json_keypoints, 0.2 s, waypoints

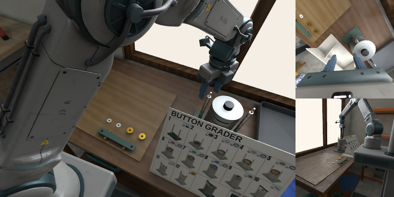R 501 -333 303, -3 -4 -100, 75 -67 1, 54. Base. Camera 59 -264 753, 59 21 -78, 35 -94 2
{"arm": {"points": [504.7, -327.5, 422.8, 473.6, -308.0, 302.8, 528.6, -357.2, 303.2]}, "base": [0.0, 0.0, 0.000]}

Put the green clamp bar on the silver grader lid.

{"arm": {"points": [482.2, -272.4, 431.4, 446.1, -258.8, 312.0, 505.5, -302.5, 311.8]}, "base": [0.1, 0.0, 0.000]}
